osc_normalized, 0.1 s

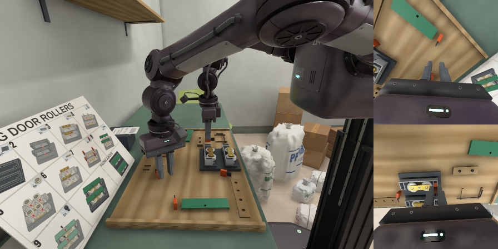R 433 -52 911, 0 0 -100, 4 -100 0, 8. L 559 175 903, 0 0 -100, 82 57 0, 18. Base. Camera 459 624 1221, 7 -93 -36, -100 -7 -4

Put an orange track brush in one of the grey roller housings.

[0.000, -0.001, -0.010, 0.000, 0.000, 0.000, 0.99, 0.000, 0.000, 0.000, 0.000, 0.000, 0.000, 0.66, 0.000, 0.000, 0.000]
